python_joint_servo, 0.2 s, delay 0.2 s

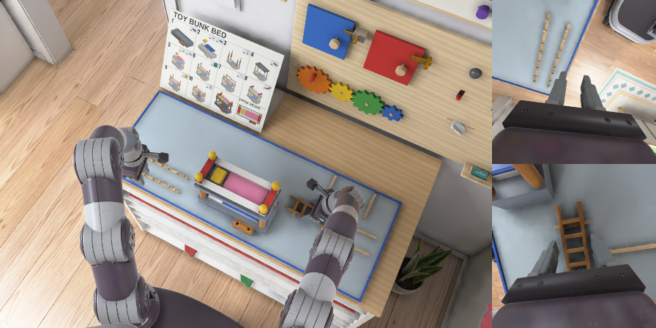R joints -3 76 14 46 35 49 68, 587 -66 738, -1 43 -90, 100 1 0, 62. L joints 34 39 10 101 0 30 69, 399 420 870, 0 0 -100, -97 -23 0, 30. Torso joints 684. Base. Camera 30 -145 2188, 38 21 -90, 47 -88 -1
right.servo_j([-0.052, 1.330, 0.241, 0.796, 0.604, 0.853, 1.193])
right.gripper.move(0.062)
left.servo_j([0.599, 0.673, 0.177, 1.762, -0.006, 0.526, 1.210])
left.gripper.move(0.030)
torso.move(0.684)
base.move(0.000, 0.000, 0.000)

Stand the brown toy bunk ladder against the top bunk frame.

right.servo_j([-0.052, 1.364, 0.233, 0.770, 0.607, 0.849, 1.192])
left.servo_j([0.599, 0.672, 0.178, 1.764, -0.006, 0.524, 1.210])
